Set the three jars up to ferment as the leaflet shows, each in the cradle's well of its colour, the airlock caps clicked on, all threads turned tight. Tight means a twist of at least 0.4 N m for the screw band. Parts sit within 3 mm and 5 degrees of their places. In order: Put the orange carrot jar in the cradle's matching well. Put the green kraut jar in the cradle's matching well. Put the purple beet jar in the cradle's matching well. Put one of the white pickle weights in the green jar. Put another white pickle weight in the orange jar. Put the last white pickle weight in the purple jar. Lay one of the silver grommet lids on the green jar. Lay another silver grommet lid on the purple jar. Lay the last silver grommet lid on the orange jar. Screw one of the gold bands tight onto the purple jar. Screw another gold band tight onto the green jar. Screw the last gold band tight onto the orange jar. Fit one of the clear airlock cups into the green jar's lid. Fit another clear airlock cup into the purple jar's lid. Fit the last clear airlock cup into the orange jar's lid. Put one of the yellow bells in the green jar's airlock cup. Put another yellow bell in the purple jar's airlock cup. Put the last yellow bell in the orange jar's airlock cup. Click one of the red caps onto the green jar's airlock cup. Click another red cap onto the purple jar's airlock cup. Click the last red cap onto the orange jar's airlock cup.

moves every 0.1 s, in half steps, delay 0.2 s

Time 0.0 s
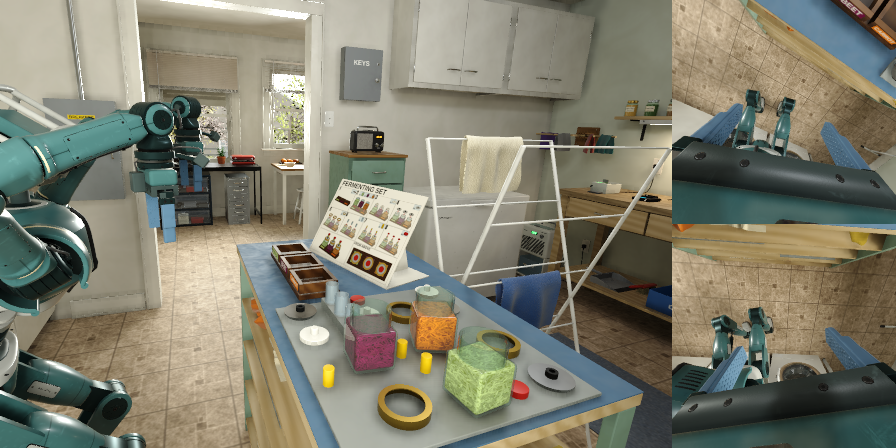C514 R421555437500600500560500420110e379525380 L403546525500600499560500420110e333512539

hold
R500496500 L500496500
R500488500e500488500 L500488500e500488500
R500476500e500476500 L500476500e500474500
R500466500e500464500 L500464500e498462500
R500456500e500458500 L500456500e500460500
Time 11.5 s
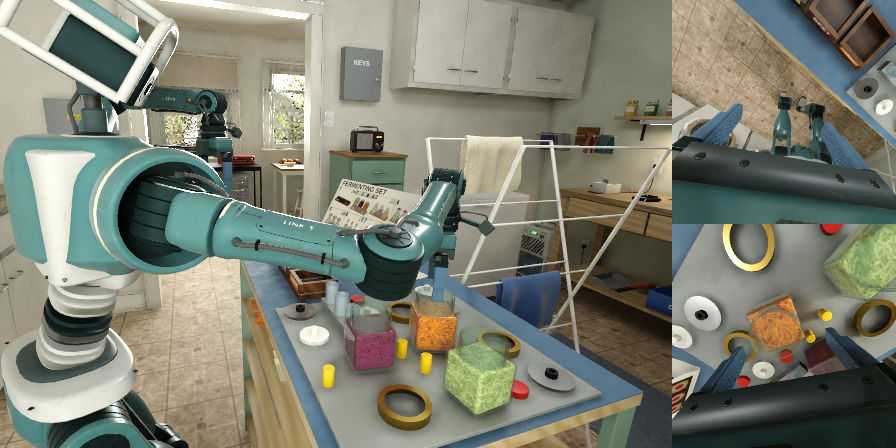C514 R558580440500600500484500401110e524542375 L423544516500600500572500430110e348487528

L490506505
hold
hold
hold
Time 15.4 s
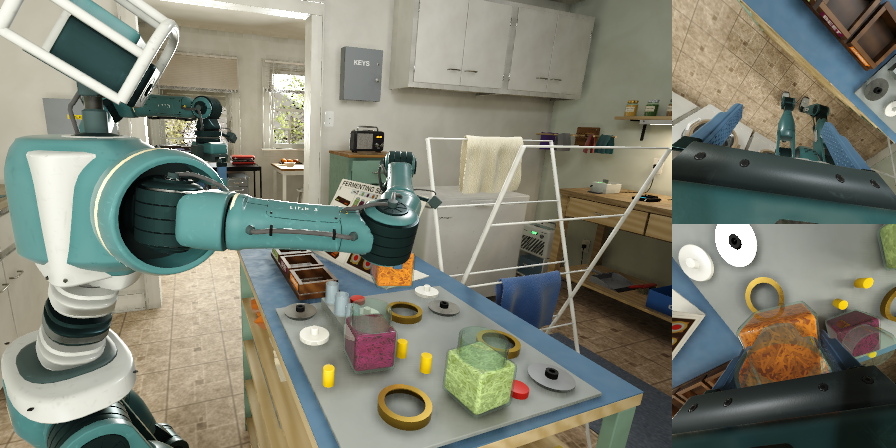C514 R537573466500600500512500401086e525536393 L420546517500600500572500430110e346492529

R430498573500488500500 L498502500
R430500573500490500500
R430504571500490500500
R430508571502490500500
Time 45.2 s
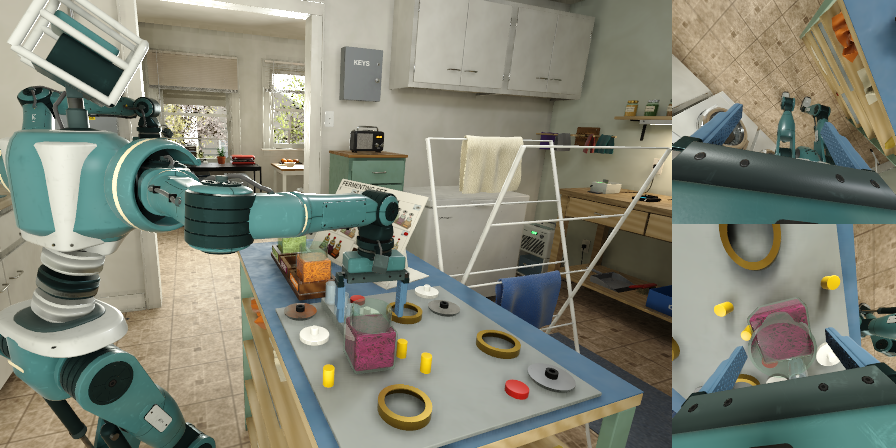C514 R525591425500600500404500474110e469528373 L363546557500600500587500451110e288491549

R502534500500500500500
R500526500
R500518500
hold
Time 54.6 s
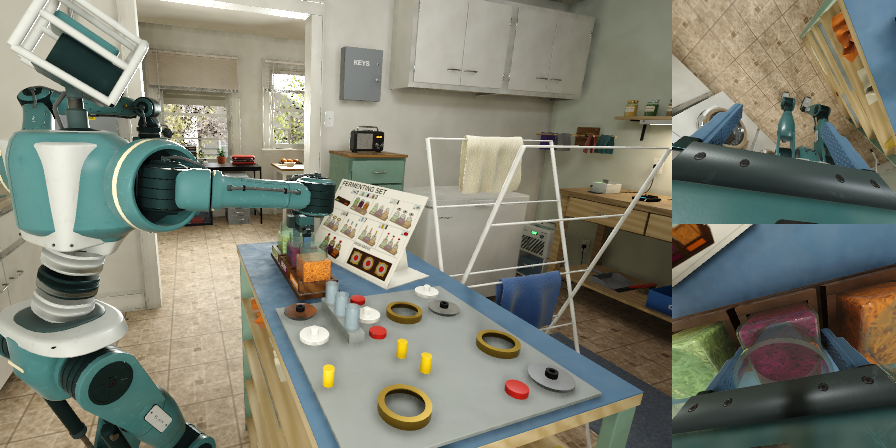C514 R479598540500600500537501407102e495538466 L362546557500600500587500451110e288491549

R498482498500500498500
R498466500
R498448500
R500438500
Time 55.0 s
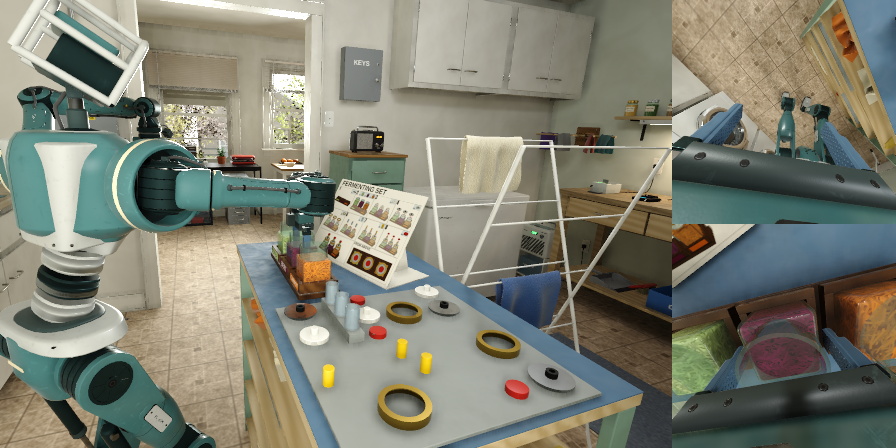C514 R479594540500600500537500407102e496536466 L363546557500600500587500451110e288491549

R500440500
R500452500
R498474500
hold
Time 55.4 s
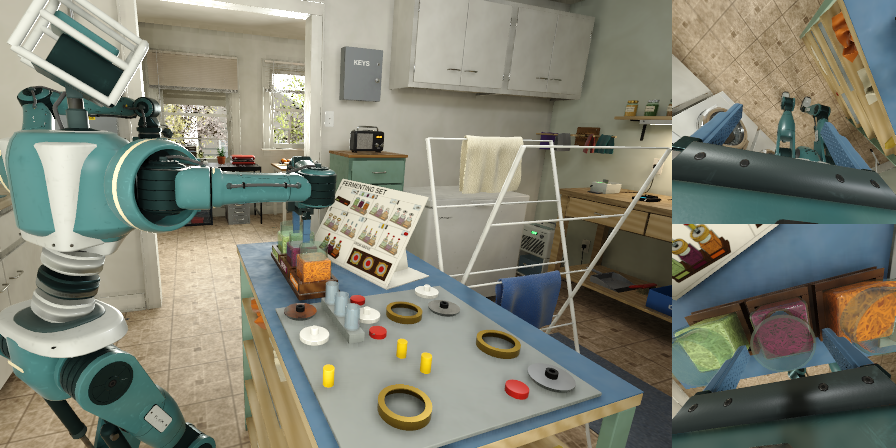C514 R479582540501600500537500407102e496532466 L362546557500600500587500451110e288491549

hold
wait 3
R502502502
hold
hold
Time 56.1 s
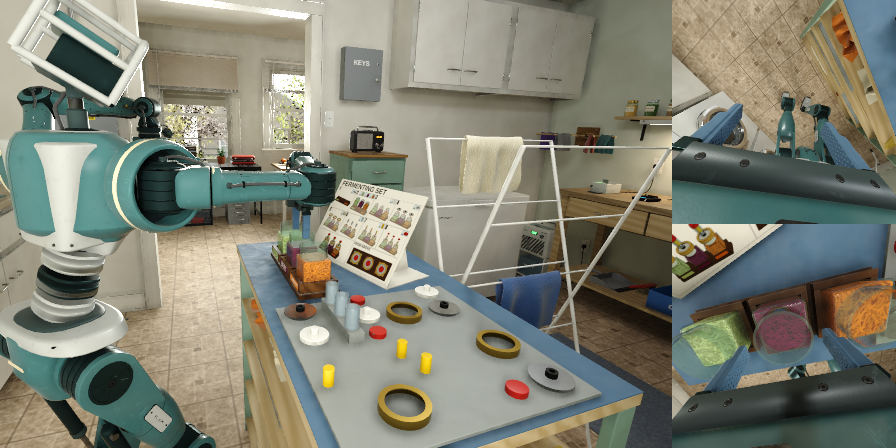C514 R479581540501600500537500407102e496531466 L362546557500600500587500451110e288491549

hold
R500478498500500502460
R503452494500500502460
R514434479500500500460
R524432460500500500460
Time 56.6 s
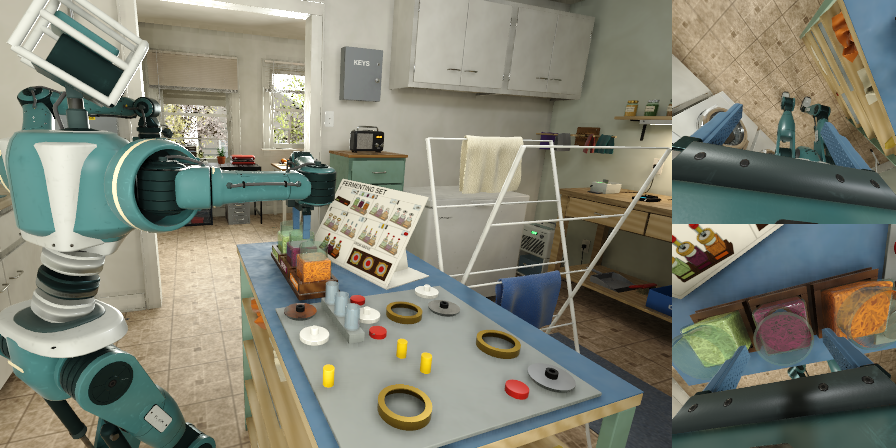C514 R479579540500600500537500407095e496530466 L363546557500600500587500451110e288491549

R542448436500500500460
R556470415500500500466
R565494402
R569512395
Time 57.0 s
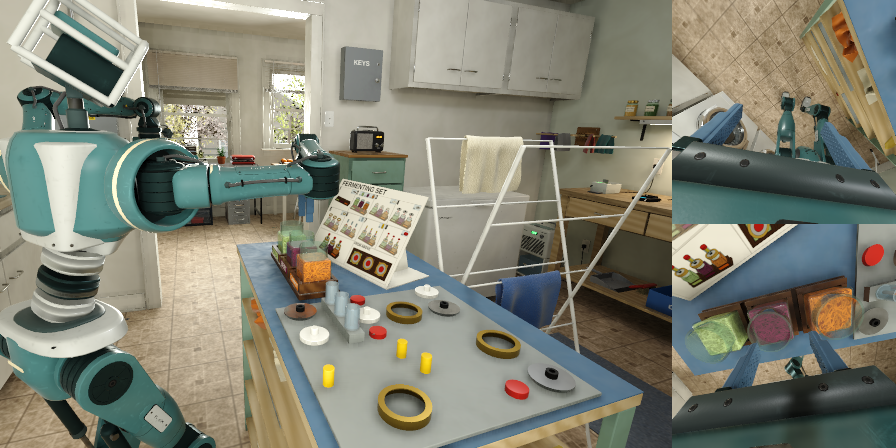C514 R486567530500600500537500407059e500526453 L362546557500600500587500451110e288491549

R569528395
R567536397
R567544399
R565548402
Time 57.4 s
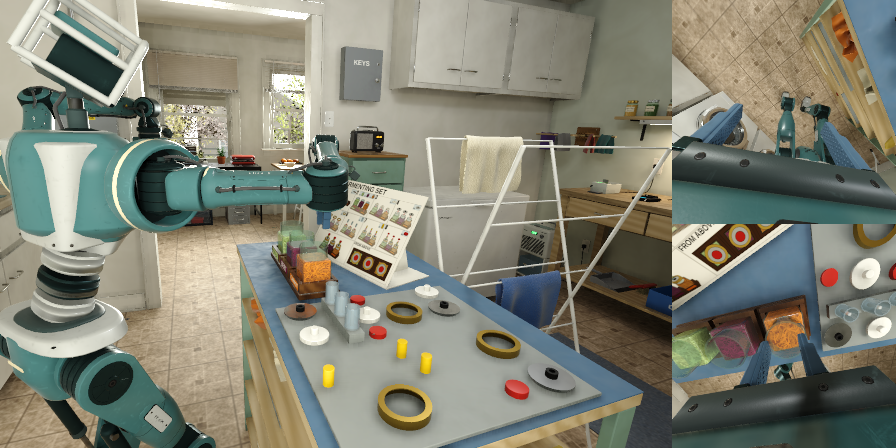C514 R499569511501600501537501407038e502528436 L363546557500600500587500451110e288491549

R565554402
R564558404
R560562408
R555564417
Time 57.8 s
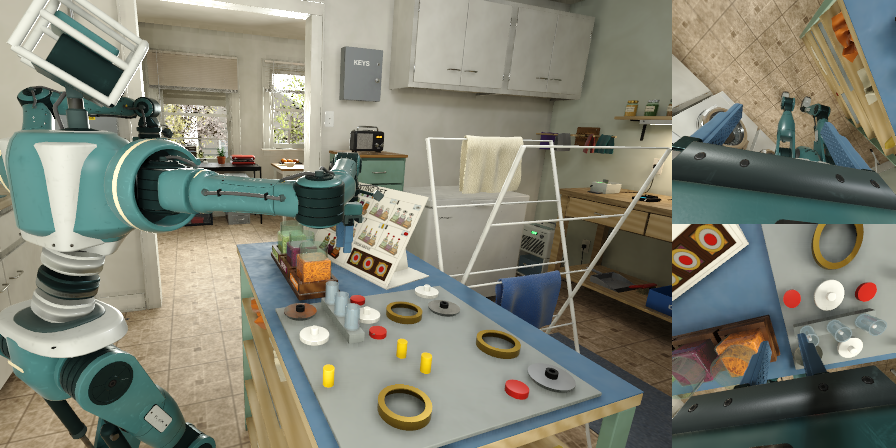C514 R514579490500600501537500407038e499531415 L362546557500600500587500451110e288491549

R544562434
R532558453
R518548474
R507538489
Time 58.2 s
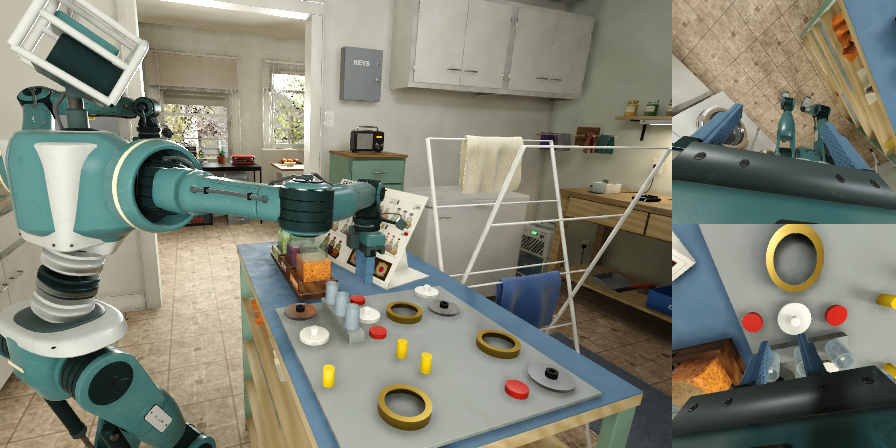C514 R525592473500600500537500407038e494531404 L363546557500600500587500451110e288491549

R502522498
hold
hold
hold
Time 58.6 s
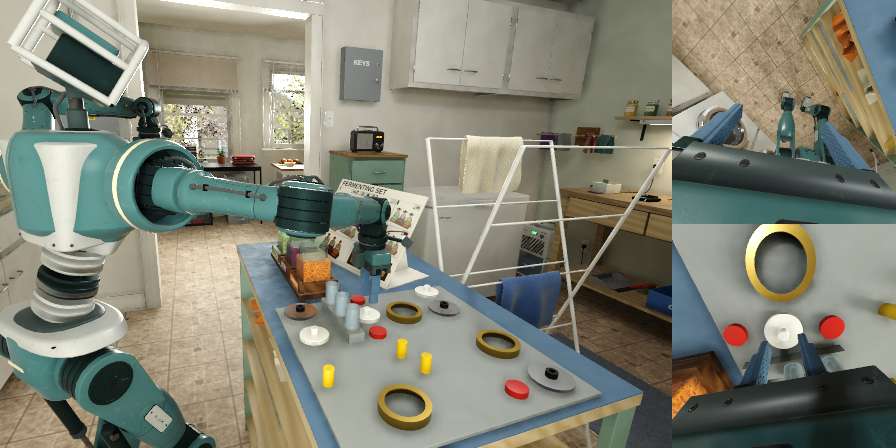C514 R528601470500600500537500407038e494531403 L363546557500600500587500451110e288491549

hold
hold
hold
R500498500
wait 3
R498514500
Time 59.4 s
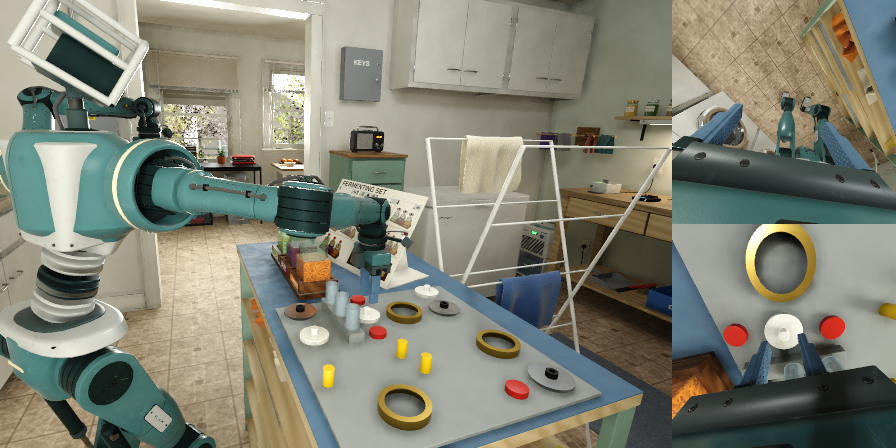C514 R528601470500600500537500407038e494531403 L363546557500600500587500451110e288491549

R496530498
R498536498
R500532500
R500524500
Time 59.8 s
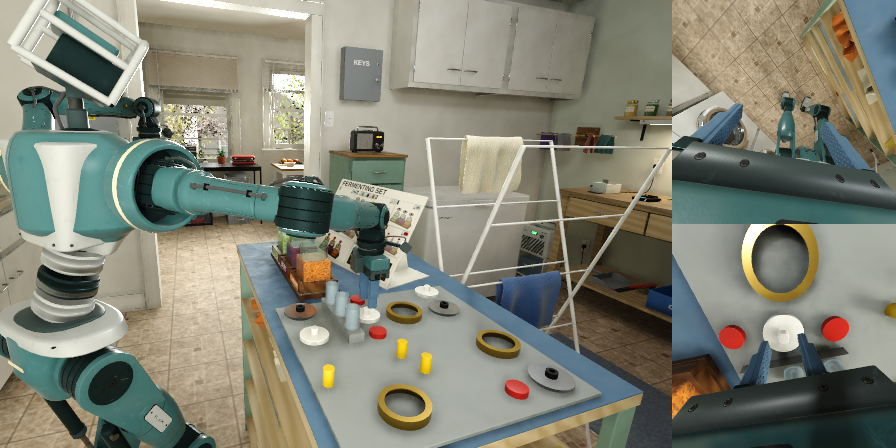C514 R527605469500600500537500407038e494532403 L363546557500600500587500451110e288491549

R498516500
R500508500
R500504500
hold
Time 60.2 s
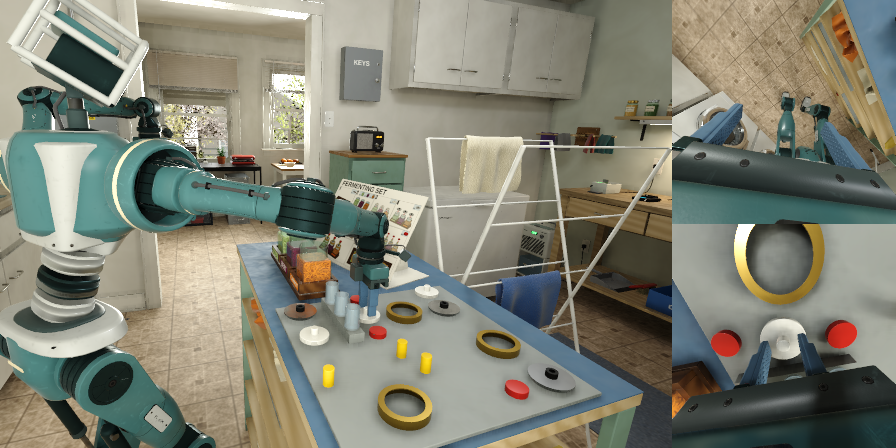C514 R527609469500600500537500407038e494532404 L362546557500600500587500451110e288491549

hold
R500500500500500500462
hold
hold
